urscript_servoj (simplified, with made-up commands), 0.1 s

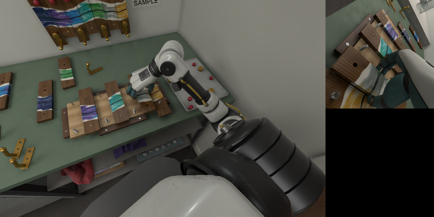R joints 13 39 131 68 -91 -43, 424 -231 46, 25 -5 -97, 25 97 1, 51, tips 14 11 125, 23 77 125, 6 77 126, -10 43 56, -22 42 50. Torso joints 292. Base. Head -39 54. Camera 84 -49 528, 40 -36 -84, -62 -78 5
servoj([0.2277, 0.6753, 2.2839, 1.1921, -1.5900, -0.7545])
rq_move(119)
set_thumb([0.014, 0.011, 0.125])
set_index([0.023, 0.077, 0.125])
set_middle([0.006, 0.077, 0.126])
set_ring([-0.010, 0.043, 0.056])
set_little([-0.022, 0.042, 0.050])
set_torso([0.292])
set_base([0.000, 0.000, 0.0000])
set_head([-0.6721, 0.9414])

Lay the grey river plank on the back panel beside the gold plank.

servoj([0.2330, 0.6959, 2.2893, 1.2131, -1.5813, -0.7417])
rq_move(92)
set_thumb([0.014, 0.004, 0.125])
set_index([0.023, 0.085, 0.125])
set_middle([0.006, 0.085, 0.126])
set_ring([-0.010, 0.043, 0.057])
set_little([-0.021, 0.042, 0.050])
set_base([0.000, 0.000, -0.0007])
